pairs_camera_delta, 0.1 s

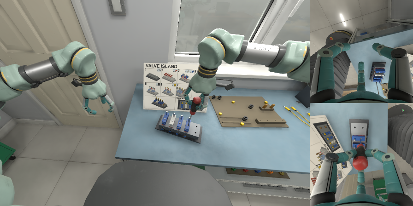R 177 3 521, 1 69 72, -76 48 -45, 25, tips 0 -21 145, 17 9 145, -19 10 146. L -241 20 556, -1 70 72, -19 -71 68, 62, tips 0 39 147, 34 -19 146, -34 -20 146. Base. Head 5 46. Camera 1393, 0 -69 -72

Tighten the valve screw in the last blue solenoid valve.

R: position x=-2 y=+0 z=+2 rotation rx=-0.1 ry=+24.4 rz=+25.1 grip=-15 thumb thumb_x=-2 thumb_y=+21 thumb_z=-11 index index_x=-11 index_y=-9 index_z=-6 middle middle_x=+21 middle_y=-20 middle_z=-15 | L: position x=+0 y=+0 z=+0 grip=+1 thumb thumb_x=+0 thumb_y=+0 thumb_z=+0 index index_x=+0 index_y=+0 index_z=+0 middle middle_x=-1 middle_y=+0 middle_z=+0 | base forward=+0 left=+0 turn_left=+0.0
